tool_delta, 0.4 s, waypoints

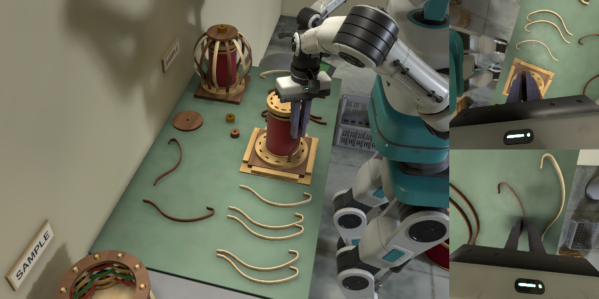R 270 939 1361, 0 100 0, 38 0 93, 21. L 192 781 911, 1 100 -5, -97 0 -25, 11. Base. Camera 958, 0 68 73, 100 1 0

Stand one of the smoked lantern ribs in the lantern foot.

R500500504500500500500 L495501512500500500489 B500500500
